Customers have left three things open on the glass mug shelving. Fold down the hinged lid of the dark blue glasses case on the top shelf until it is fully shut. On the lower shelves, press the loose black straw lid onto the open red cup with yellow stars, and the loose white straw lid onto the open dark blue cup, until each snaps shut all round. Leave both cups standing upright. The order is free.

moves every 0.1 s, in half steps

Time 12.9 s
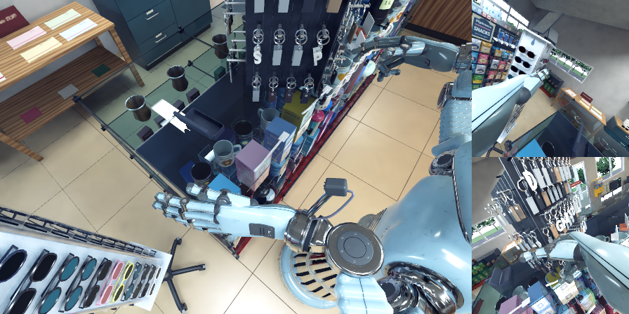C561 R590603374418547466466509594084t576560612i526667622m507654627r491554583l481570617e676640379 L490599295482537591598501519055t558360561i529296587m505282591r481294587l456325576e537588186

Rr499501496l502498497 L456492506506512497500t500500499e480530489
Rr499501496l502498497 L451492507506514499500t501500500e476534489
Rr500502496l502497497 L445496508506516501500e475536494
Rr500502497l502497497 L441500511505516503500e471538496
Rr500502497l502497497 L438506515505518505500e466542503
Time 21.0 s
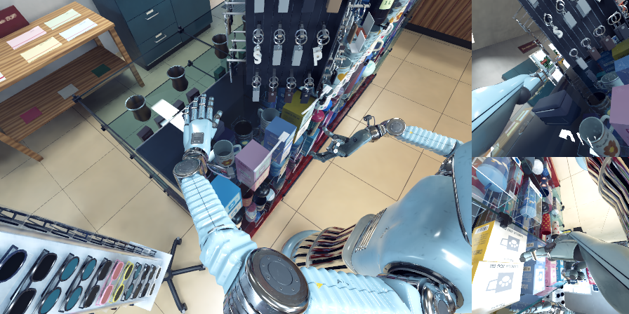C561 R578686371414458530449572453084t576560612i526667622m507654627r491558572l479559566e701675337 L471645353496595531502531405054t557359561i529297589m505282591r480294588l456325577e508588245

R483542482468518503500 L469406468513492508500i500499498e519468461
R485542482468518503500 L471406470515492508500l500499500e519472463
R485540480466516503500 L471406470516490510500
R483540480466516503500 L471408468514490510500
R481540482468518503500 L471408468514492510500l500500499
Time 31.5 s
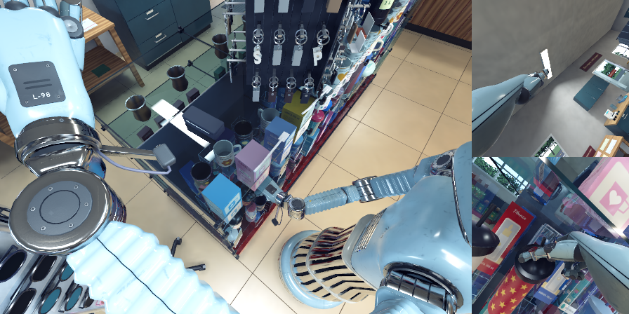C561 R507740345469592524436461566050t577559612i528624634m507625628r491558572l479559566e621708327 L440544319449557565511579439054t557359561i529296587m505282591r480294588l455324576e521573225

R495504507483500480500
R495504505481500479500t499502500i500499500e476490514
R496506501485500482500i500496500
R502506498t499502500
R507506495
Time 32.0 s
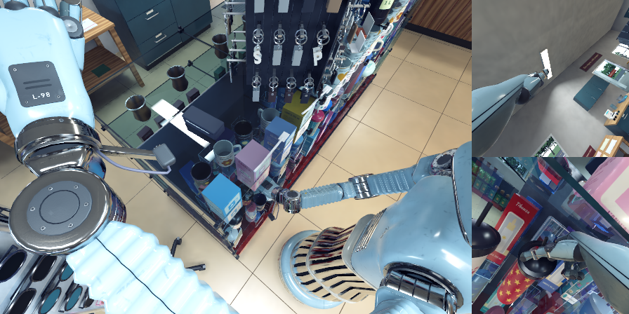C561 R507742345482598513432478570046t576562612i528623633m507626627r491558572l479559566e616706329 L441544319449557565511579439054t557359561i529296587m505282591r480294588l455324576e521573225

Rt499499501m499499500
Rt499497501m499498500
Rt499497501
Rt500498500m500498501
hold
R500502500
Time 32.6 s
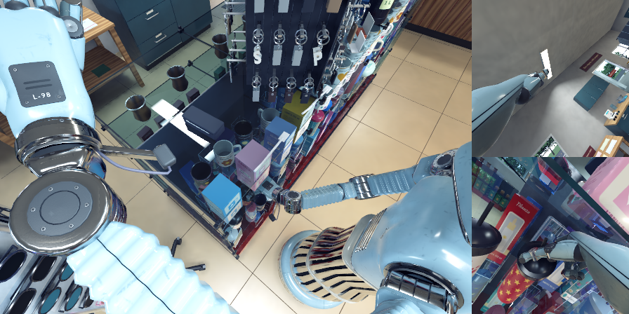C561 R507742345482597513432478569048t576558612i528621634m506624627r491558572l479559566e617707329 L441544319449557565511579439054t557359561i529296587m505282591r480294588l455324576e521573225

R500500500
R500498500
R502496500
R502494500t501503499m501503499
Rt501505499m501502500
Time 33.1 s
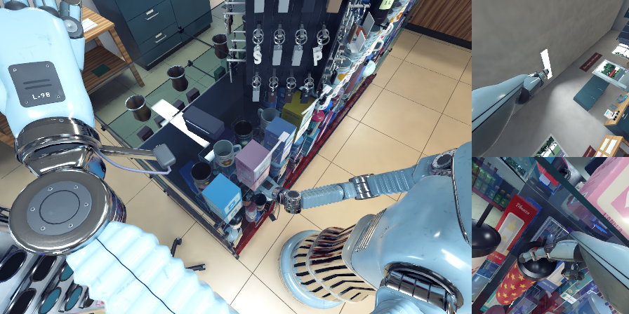C561 R507741345482598513431478569047t577559612i528621634m506625627r491558572l479559566e617707329 L440544319449557565511579439054t557359561i529296587m505282591r480294588l455324576e521573225

R500498500t501506499
R500498500t499505500
hold
Rt497502501
hold
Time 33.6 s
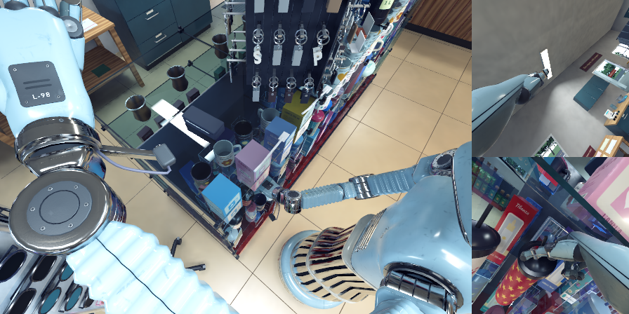C561 R507740345483598513432478570044t577563612i528623633m507625628r491558572l479559566e617707329 L440544319449557565511579439054t557359561i529296587m505282591r480294588l455324576e521573225

Rt499495501i501513499m500513500
Rt500492501i500513499
Rt500490501i498514498m499513500
Rt501497500i498513497m499513498
Rt500503500i498513497m500511499
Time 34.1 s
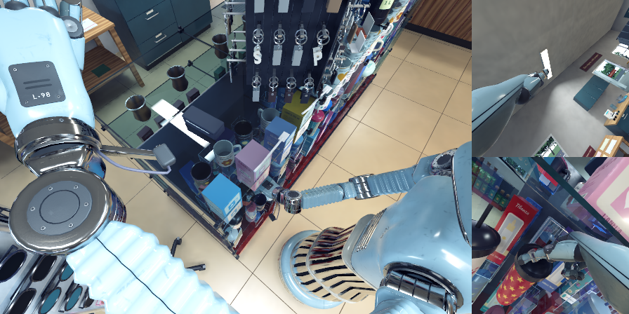C561 R507740345482598513432478570072t577555613i527643631m506645627r491558572l479559566e617707329 L440544319449557565511579439054t557359561i529296587m505282591r480294588l455324576e521573225

Rt500505499i499511497m500509499
Ri499509498m500506501
Ri499507498
hold
hold
Rt500499500i500508497m500501500
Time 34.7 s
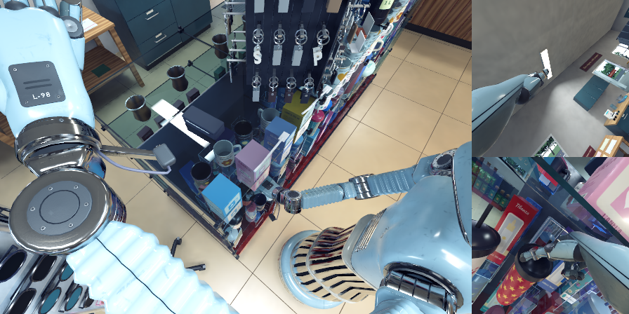C561 R507740345482598513432478570077t576561612i525655628m506653628r491558572l479559566e617707329 L440544319449557565511579439054t557359561i529296587m505282591r480294588l455324576e521573225

Ri500508497
hold
hold
hold
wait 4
R505498491504500501500
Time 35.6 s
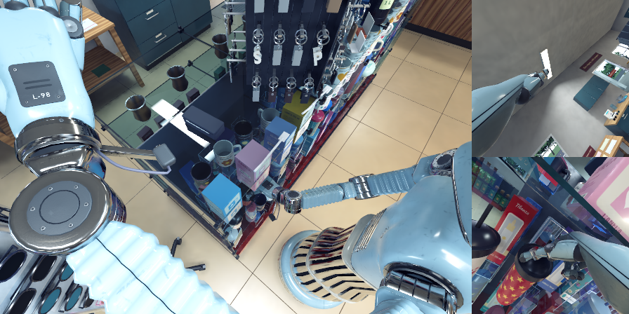C561 R507740345482597514432478569081t576560612i525663625m506653628r491558572l479559566e617707329 L440544319449557565511579439054t557359561i529296587m505282591r480294588l455324576e521573225

R510498482507500503500
R511498480509500505500
R509498480511500506500
R508502483513500506500
R504508487515500508500
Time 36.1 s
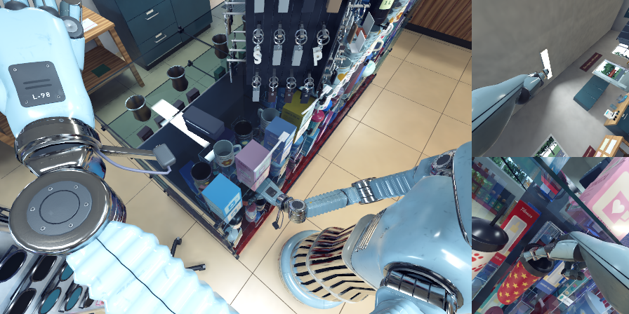C561 R509740341478595522433469567081t576560612i525663625m506653628r491558572l479559566e620708325 L440544319449557565511579439054t557359561i529296587m505282591r480294588l455324576e521573225

R503512493515498506500
R502514498511498505500
R502514502504500501500
R500512502498500498500
R500508502
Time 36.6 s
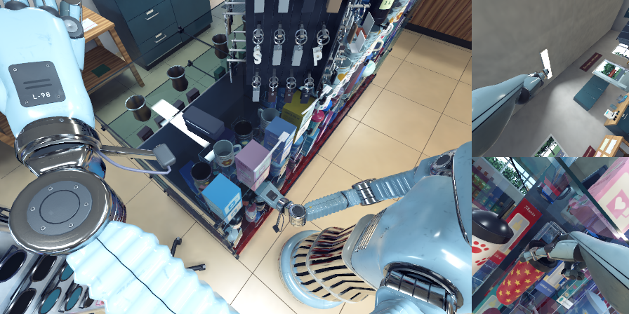C561 R510744340475593529433462564081t576560612i525663625m506653628r491558572l479559566e620709324 L440544319449557565511579439054t557359561i529296587m505282591r480294588l455324576e521573225

hold
hold
hold
Ri500492503m500488502
Ri501487506m501487503
Ri501487505m501487502
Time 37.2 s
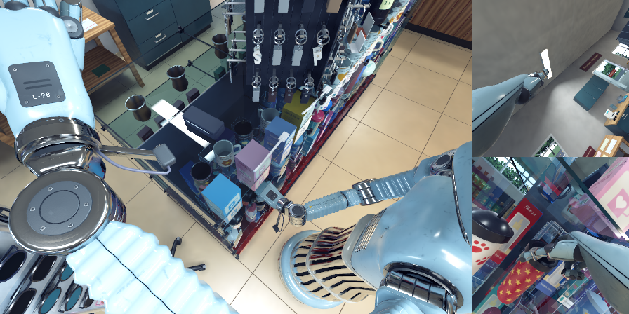C561 R510744340475593528433462564071t576560612i526653629m507642630r491558572l479559566e620709324 L440544319449557565511579439054t557359561i529296587m505282591r480294588l455324576e521573225

Ri501489504m500487501
Ri500489503m500489500
Ri500487504m500491500
Rt500502500i500487503m500489499
Rt499503500i501487503m500488499
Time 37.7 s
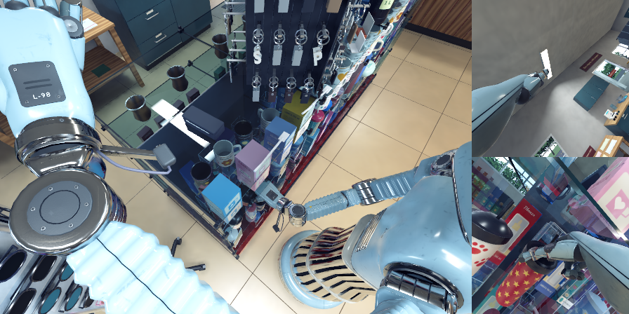C561 R509743340475592529434462564062t578558611i526644632m507629630r491558572l479559566e620709324 L441544319449557565511579439054t557359561i529296587m505282591r480294588l455324576e521573225

Rt498505500m500488499
Rt496507502i502490502m500490499
hold
hold
R502500500
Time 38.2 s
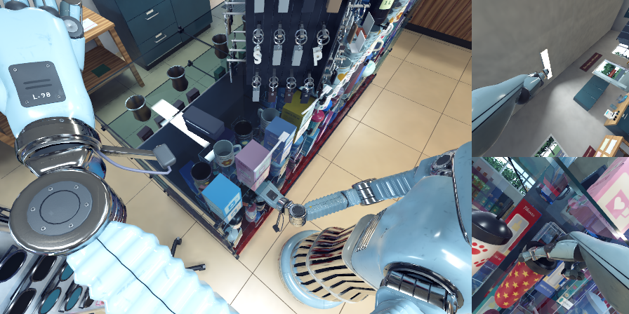C561 R509743340475592529434462564060t578558611i526642632m506626630r491558572l479559566e620709324 L441544319449557565511579439054t557359561i529296587m505282591r480294588l455324576e521573225

R502496500500500500500
R501494504499500504500
R503492506497500508500
R505494509496498513500
R506496511496498517500
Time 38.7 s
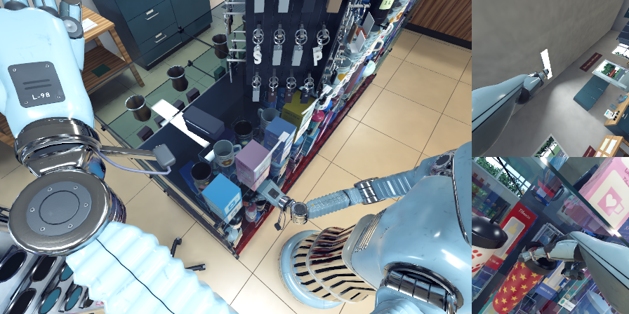C561 R510742342467591526436458565055t577559612i527639633m506623629r491558572l479559566e622709325 L440544319449557565511579439054t557359561i529296587m505282591r480294588l455324576e521573225

R503496508498500512500
Rt501498499m500505498
Rt503496499i500496501
Rt504495498i501495500
Rt503496499i501495500
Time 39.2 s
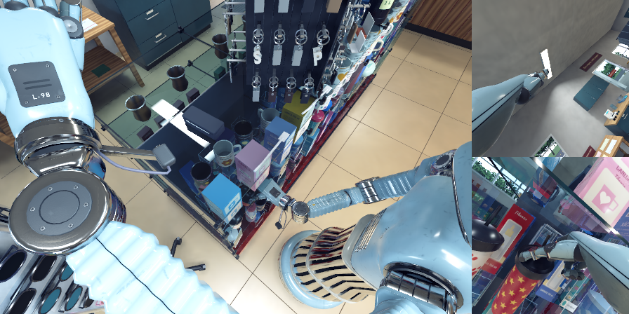C561 R510741342464590526438456565052t579559611i528631634m506625627r491558572l479559566e624709326 L440544319449557565511579439054t557359561i529296587m505282591r480294588l455324576e521573225

Rt501498499i501495500
R500500500t498501500i500496500
Rt498502501
Rt497503502i500505500m500506500
Rt496503502i500510499m500512500
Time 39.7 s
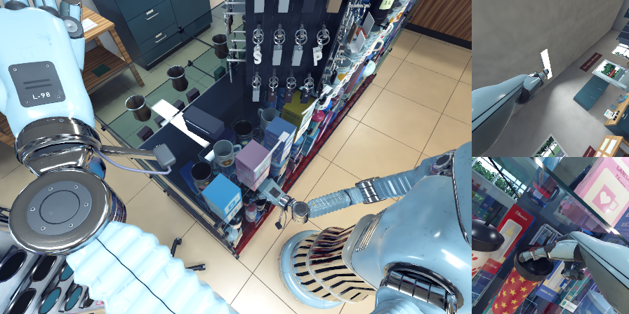C561 R510741342464590526438456565052t578559612i528628634m506626627r491558572l479559566e624709326 L440544319449557565511579439054t557359561i529296587m505282591r480294588l455324576e521573225

Rt495504502i500513498m500513500
Ri500513497m500513499
Rt500501500i501512497m500512499
Rt503497499i502507499m500510499
Ri501504500m500507500
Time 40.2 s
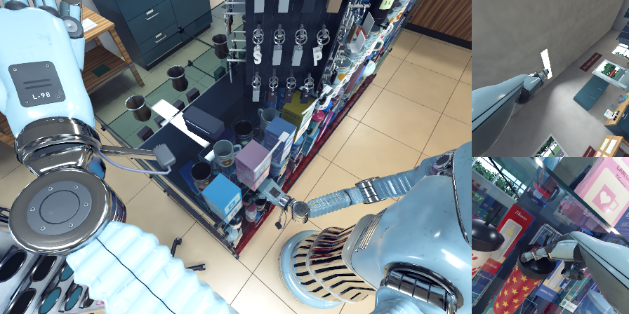C561 R510741342464590526438456565070t575562613i530648631m507648626r491558572l479559566e624709326 L440544319449557565511579439054t557359561i529296587m505282591r480294588l455324576e521573225

Ri501503501m500505501
Rt501499499i501503500m500505501
Ri501504500
Ri500506498
Ri498511495
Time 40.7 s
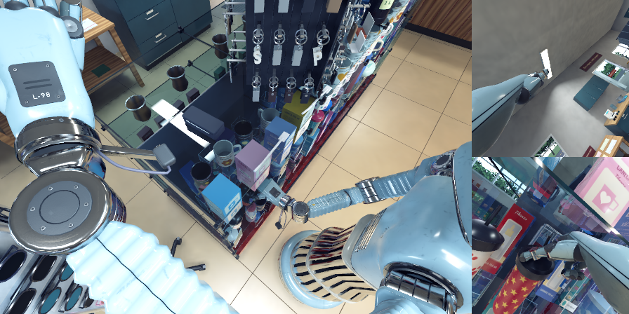C561 R510741342464590526438456565077t577561612i531655630m507654627r491558572l479559566e624709326 L440544319449557565511579439054t557359561i529296587m505282591r480294588l455324576e521573225

Ri497510495
Ri498504498
R500494500502498498500i499503498
R500488498504498497500
R505490495505496495500i498501499
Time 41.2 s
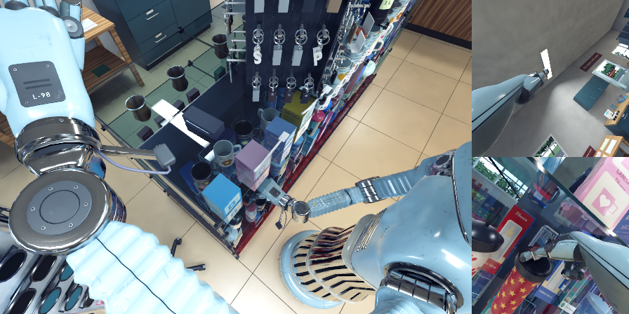C561 R510740342465590527436456563082t577561612i528664625m507654627r491558572l479559566e624709326 L440544319449557565511579439054t557359561i529296587m505282591r480294588l455324576e521573225

R511494490508494489500i498501499
R516498488512492486500i498501499e508498513
R516500486512492486500
R509506491510492488500i500501499
R503514493508492489500i500501499
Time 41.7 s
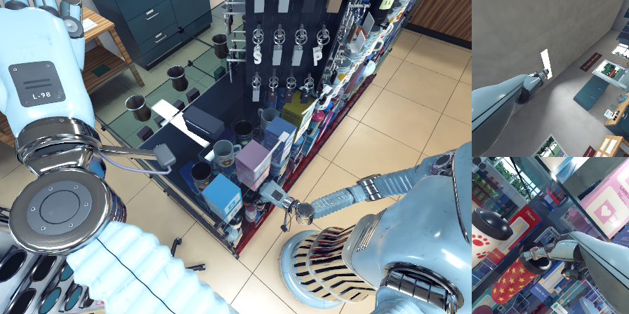C561 R513741339474590534427458554082t577561612i526665624m507654627r491558572l479559566e626709329 L441544319449557565511579439054t557359561i529296587m505282591r480294588l455324576e521573225

R500516498507494491500
R498514502505496495500
R496514503504498497500
R498512502i500499500
R500508500
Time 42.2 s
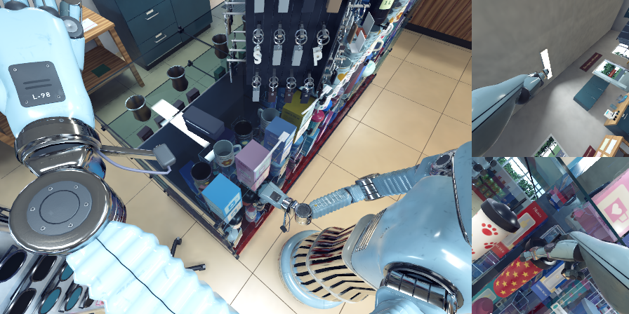C561 R513744340476590537424459551082t577561612i526665623m507654627r491558572l479559566e625708329 L440544319449557565511579439054t557359561i529296587m505282591r480294588l455324576e521573225

hold
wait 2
Ri500497502m500496501
hold
Ri500497502
Ri500497502m500496501
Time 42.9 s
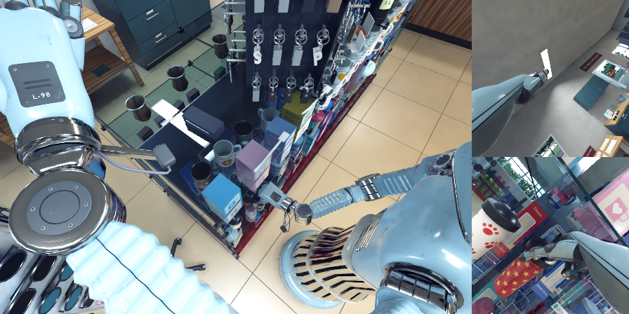C561 R513745340476590537424459551079t577561612i526662626m507650628r491558572l479559566e625708329 L440544319449557565511579439054t557359561i529296587m505282591r480294588l455324576e521573225

Ri500497501
Rm500496501
Rm500497500
Ri500497501
Rm500498500
Rm500498500
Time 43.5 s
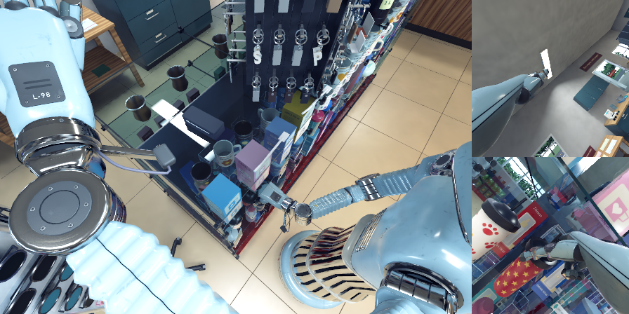C561 R513744340476590537424459551074t577561612i526658627m506644629r491558572l479559566e625708329 L440544319449557565511579439054t557359561i529296587m505282591r480294588l455324576e521573225

Rt500499500
Rt500498501
R500498502m500499500
R499492504498500500500
R495488509496500503500t499501500
R492488515496500503500t500501500i500499501
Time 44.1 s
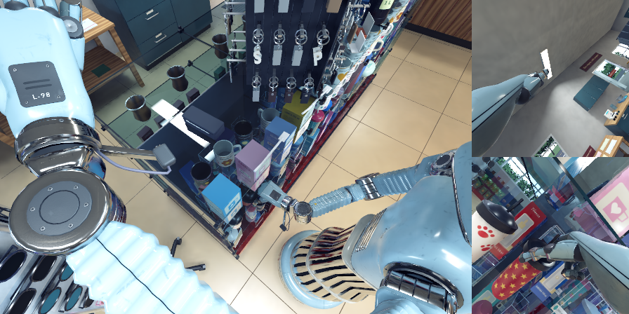C561 R512743341476590535424459551074t576560613i526657627m506643629r491558572l479559566e625708330 L440544319449557565511579439054t557359561i529296587m505282591r480294588l455324576e521573225

R489490520498500500500m500499499
R487494520498500498500t500500499
R486498518t500501500
R492500513t500501500m500499500
R495500507
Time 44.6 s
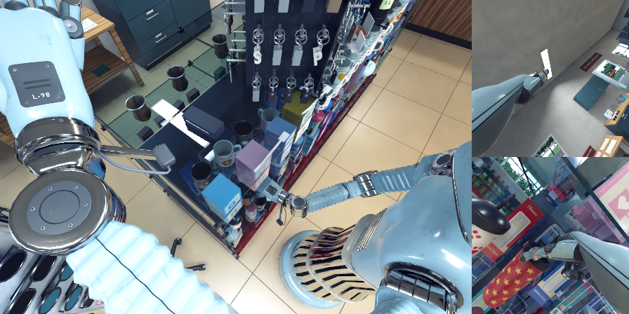C561 R509742346476591534424461552071t577561613i526656628m506642628r491558572l479559566e622707332 L440544319449557565511579439054t557359561i529296587m505282591r480294588l455324576e521573225

Rm500499500
Rt500501500
hold
Rt500501499m500499499
Ri499500499m500504499
Rt500501499m500504499
Rt500499500
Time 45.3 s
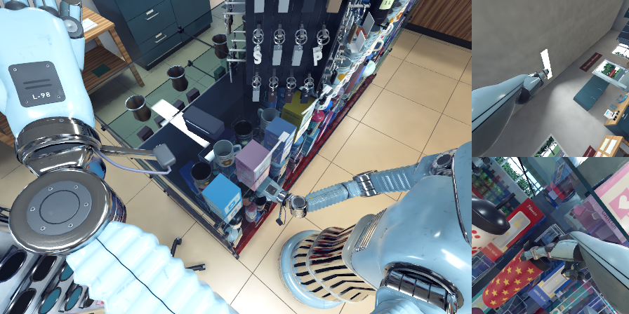C561 R509742346476591534424461552071t577563612i525656627m506644627r491558572l479559566e622707332 L440544319449557565511579439054t557359561i529296587m505282591r480294588l455324576e521573225

Rt500498500i500499500m500504499
hold
Rm500503499
Rm500502500
hold
hold
Rm500501500
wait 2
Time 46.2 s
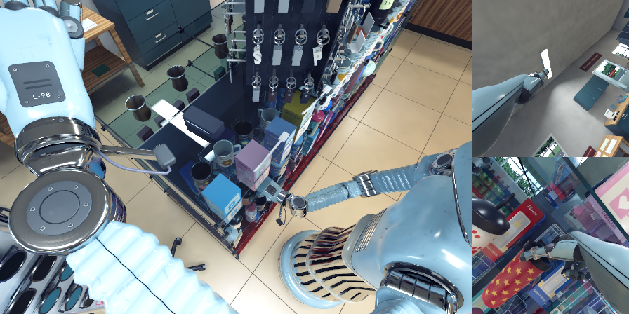C561 R509742346476591534424461552074t577561612i525655627m507649626r491558572l479559566e622707332 L440544319449557565511579439054t557359561i529296587m505282591r480294588l455324576e521573225

R504490497494504501500m500503501
R505482495490508501500
R505486491484514504500
R504492487480518505500e491504477
R519494475484514504500
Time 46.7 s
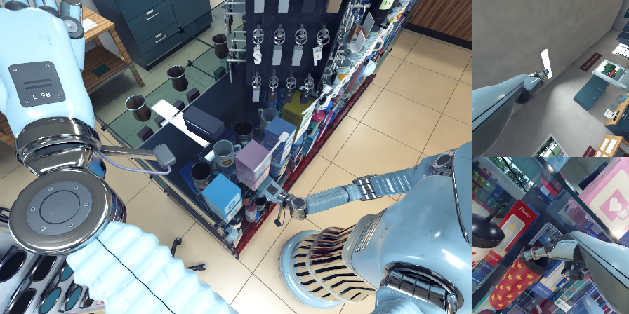C561 R510739343476594525432466565076t577561612i525655627m507652627r491558572l479559566e621708328 L440544319449557565511579439054t557359561i529296587m505282591r480294588l455324576e521573225

R533494465492508501500
R542494456496504501500
R540492452498500498500
R514496454497500494500
R486500462495500493500
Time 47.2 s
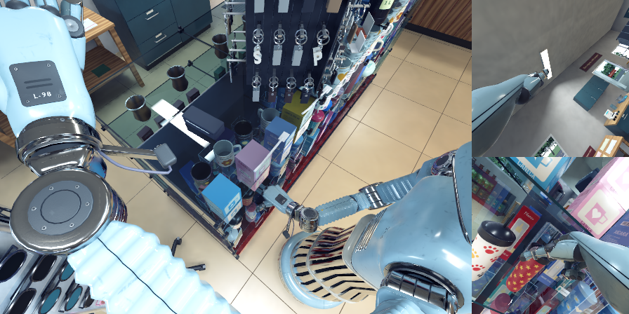C561 R518738331478595521433469567076t577561612i525655627m507652627r491558572l479559566e627710321 L441543319449557565511579439054t557359561i529296587m505282591r480294588l455324576e521573225

R478508477e472496490
R484514490498500498500
R493516497
R500518498
R502522500m500497502
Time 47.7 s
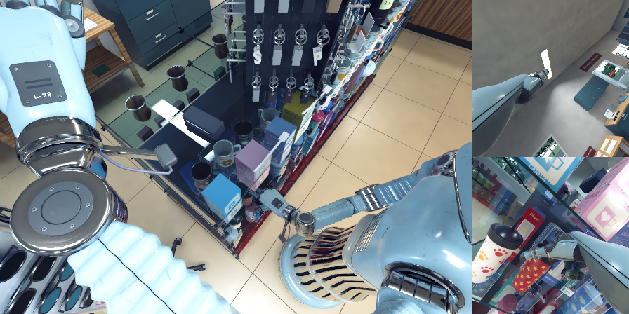C561 R515740328479595521433470568077t577561612i525655627m506655626r491558572l479559566e622710319 L441543319449557565511579439054t557359561i529296587m505282591r480294588l455324576e521573225

R502526500i500500501m501494503
R502528500m501493504
R504530499
Ri501498501m502492504
R502528502i501496501
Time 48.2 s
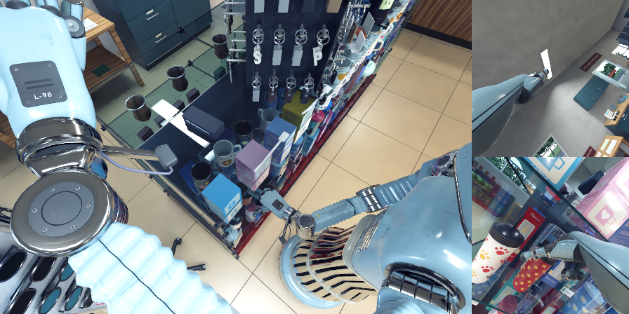C561 R515741328476594523434467567079t577561612i525657627m506657625r491558572l479559566e623710318 L441543319449557565511579439054t557359561i529296587m505282591r480294588l455324576e521573225

Ri501494501m502490504
R502526502m502489504
Ri499493502m501488503
R502522502
R502506502i498494503m500488503
R506490501i498494504m499490504
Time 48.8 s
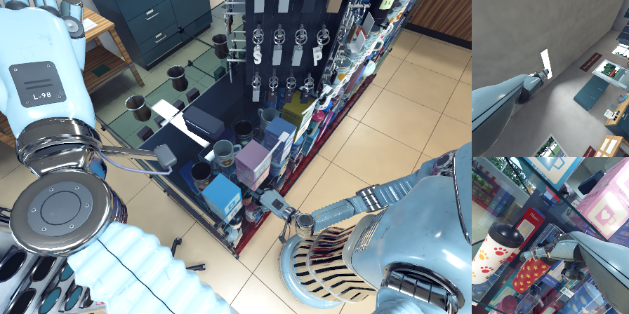C561 R515741328477595522433468567075t577561612i525653628m507653626r491558572l479559566e623710318 L441544319449557565511579439054t557359561i529296587m505282591r480294588l455324576e521573225

R519484505493490493500i498497503m499491504
R536486509495482495500i499502501m499495503
R550490513498474498500i500508497m499501501e569498559
R561496513500470500500i501506497m500506499e583490573
R567500517500470500500i501503498m500506498
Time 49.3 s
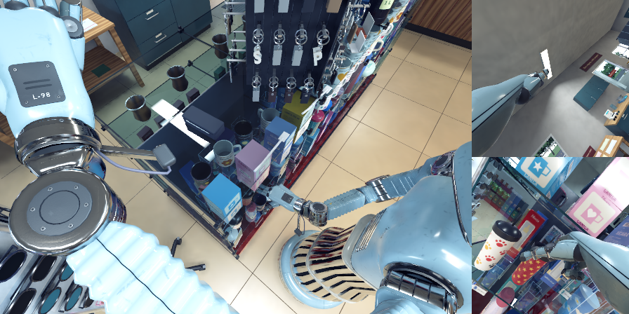C561 R525738330476596516421471554074t577561612i524656628m506648629r491558572l479559566e637710330 L441544319449557565511579439054t557359561i529296587m505282591r480294588l455324576e521573225

R572502520500476500500i501499499m501504498
R580506525500484500500
R589510530498492500500e595464539
R589516532498498498500
R583524532
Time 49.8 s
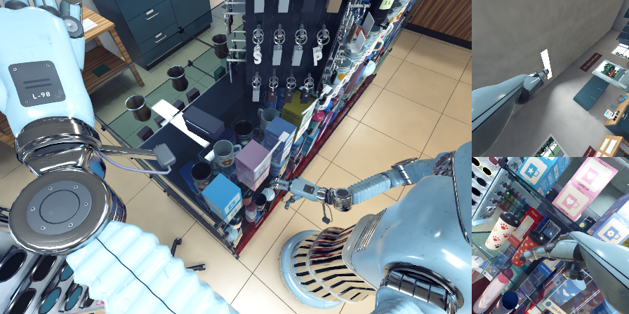C561 R547740337474596512415472544076t577561612i525655627m507652628r491558572l479559566e663701342 L441543319449557565511579439054t557359561i529296587m505282591r480294588l455324576e521573225

R574540534500506498500
R562556538500512498500e549484487
R552568537500514498500
R546576536497516496500
R537582531497518496500
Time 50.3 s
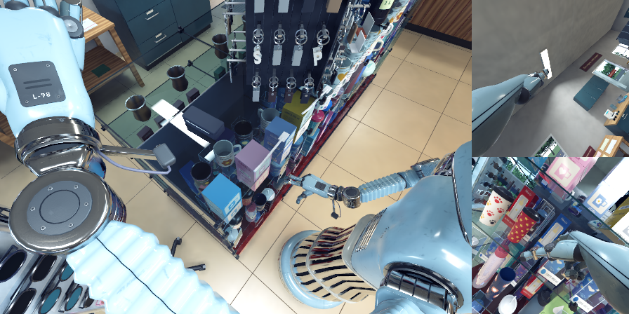C561 R564756347478597513419474552076t577561612i525655627m507652627r491558572l479559566e676697337 L440544319449557565511579439054t557359561i529296587m505282591r480294588l455324576e521573225

R530586524500518498500e492520461
R523590519500518498500
R516592516498518498500
R514594514497518496500
R512586512497516496500
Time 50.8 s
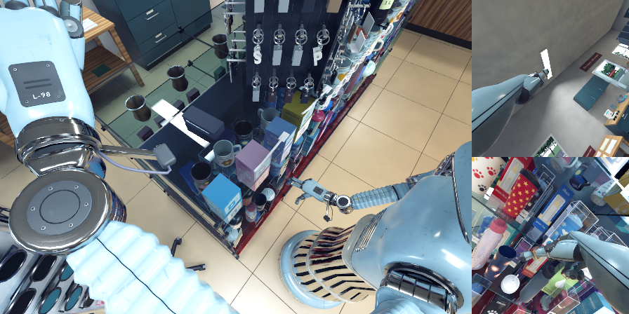C561 R570782352482597515428476566076t577561612i525655627m507652627r491558572l479559566e669704326 L441544319449557565511579439054t557359561i529296587m505282591r480294588l455324576e521573225

R507552509
hold
hold
hold
Rt501494500i501504499m500494500
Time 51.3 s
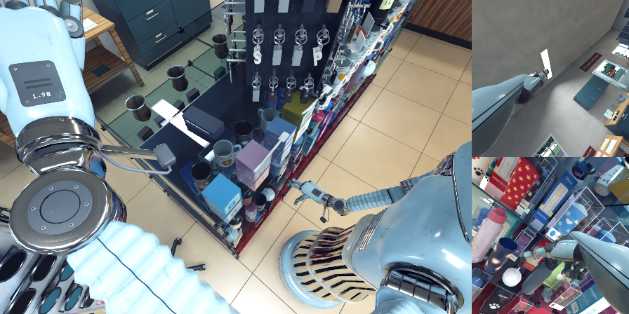C561 R571788354483597515431477569076t577561612i525655627m507652627r491558572l479559566e665706325 L441543319449557565511579439054t557359561i529296587m505282591r480294588l455324576e521573225

R500500500
Rm500496500
Rt500499500
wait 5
R500502500500502500500 L500502500
R500510500e499510496 L500508500e500508500
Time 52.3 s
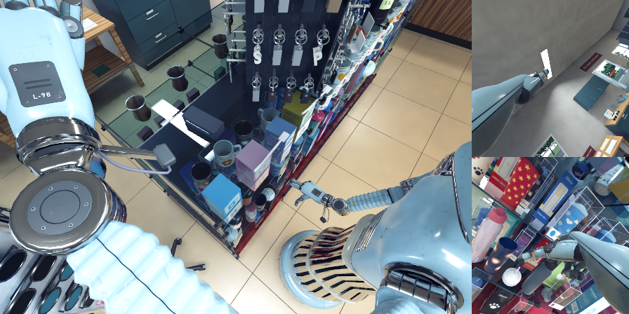C561 R571788354483597515431477569080t577556612i525659626m507647627r491558572l479559566e665706324 L441544319449557565511579439054t557359561i529296587m505282591r480294588l455324576e521573225

R500520500e503522490 L500520500e498520500
R502528500e506532485 L500530502e498532498
R502536500e504538485 L500536502e496540499
R500544500e500542486 L500544500e495546495
R500552498e496544486 L498552500e493550491
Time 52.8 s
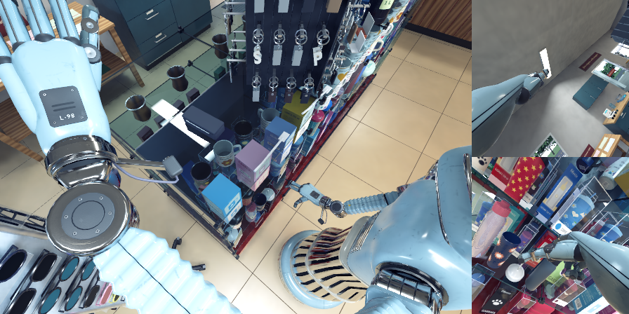C561 R571797353483597515431478569080t577556612i525659626m507647627r491558572l479559566e665715321 L440553319449557565511579439054t557359561i529296587m505282591r480294588l455324576e520582224

R502552498e494544489 L498552500e493548491
R502546500e499540492 L500546500e495544495
R500540500e501540494 L502540500e495542497
R502540500e501540494 L500540502e496542499
R500538500e501538494 L500538502e496540499
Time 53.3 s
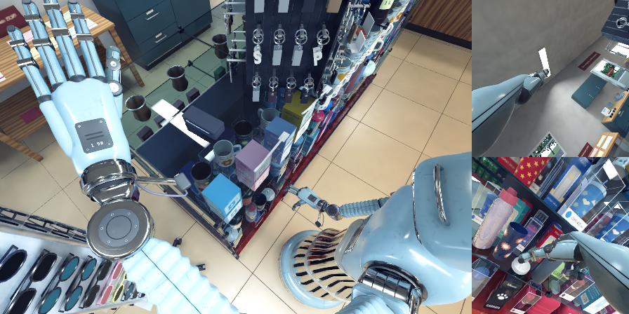C561 R571810353483597515431478569080t577556612i525659626m507647627r491558572l479559566e664727319 L440566320449557565511579439054t557359561i529296587m505282591r480294588l455324576e518595222

R500536500e501538496 L500536500e498538498
R500538500e502538498 L500538500e497540496
R500538500e502538498 L500540500e495542497
R500540500e499540496 L498542500e495542497
R500542500e499540496 L500542500e495542497
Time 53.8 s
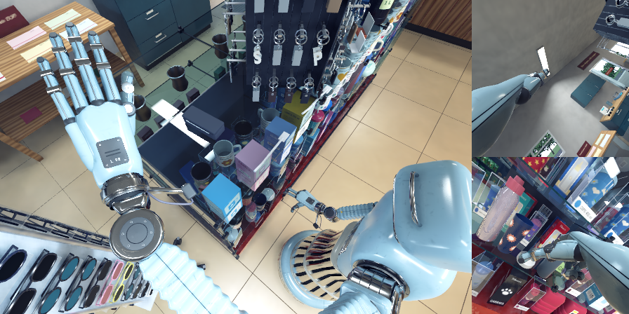C561 R571821353483597515431478569080t577556612i525659626m507647627r491558572l479559566e664738318 L440577320449557565511579439054t557359561i529296587m505282591r480294588l455324576e517606222

R502540500e500540498 L502540500e495542497
R500540500e500538498 L500538500e495542497
R500540500e500538498 L500540500e495542497
R500540500e500538498 L502540502e495542497
R500540500e500538500 L502540502e495542497
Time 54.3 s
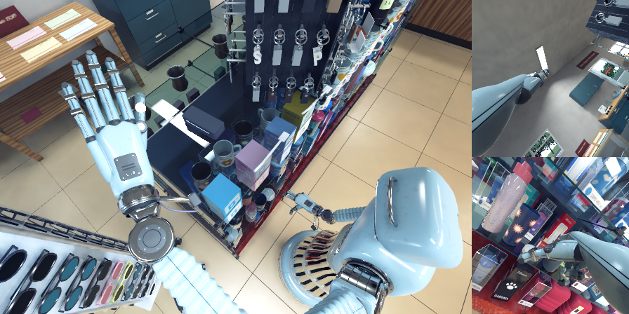C561 R571833353483597515431478569080t577556612i525659626m507647627r491558572l479559566e664749317 L440589320449557565511579439054t557359561i529296587m505282591r480294588l455324576e516618220

R500540498e500538500 L500540500e495542497
R500538500e500538500 L500540498e495542497
R500540500e500538500 L502540498e495542495
R500540500e498538500 L504538499e497542494
R498536502e500536500 L502534500e497540496
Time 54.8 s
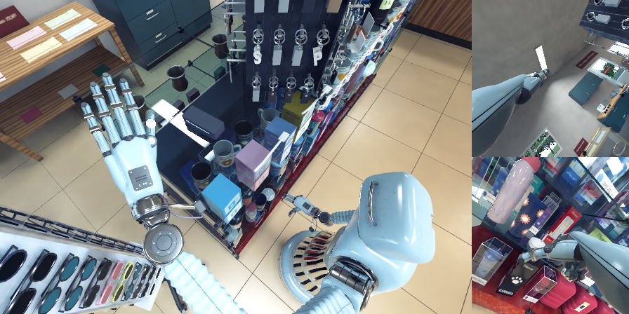C561 R571843353483597515431478569080t577556612i525659626m507647627r491558572l479559566e663760317 L440599320449557565511579439054t557359561i529296587m505282591r480294588l455324576e515630219

R498526502e506534497 L502524498e498536500
R500516500e506524497 L504514497e500526502
R500508500e504512497 Le500512500
hold
L500502500500500500500
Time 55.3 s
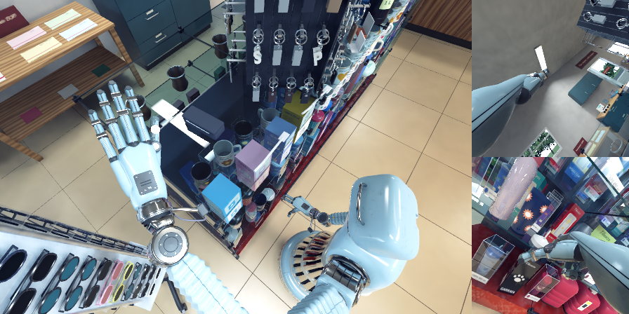C561 R571848353483597515431477569080t577556612i525659626m507647627r491558572l479559566e664765316 L440603319449557565511579439054t557359561i529296587m505282591r480294588l455324576e515636219

hold
hold
R465502521498512498500
R429504543495526497500
R418504548493530497500e407530511
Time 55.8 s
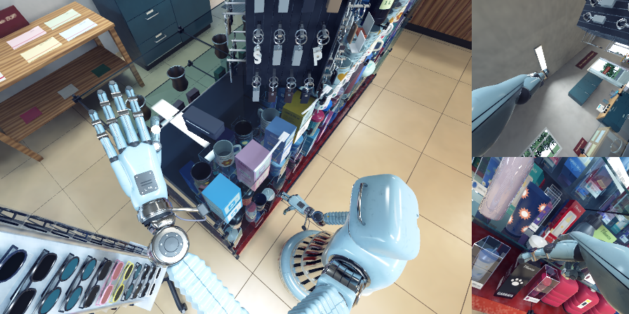C561 R566848357485598515436478574080t577556612i525659626m507647627r491558572l479559566e656769314 L441603319449557565511579439054t557359561i529296587m505282591r480294588l455324576e515636219

R426504547495530497500e407524542
R434504550497530496500e406518546
R444506546498530498500e407512530
R457508537500524498500e419506514
R471510526500518498500
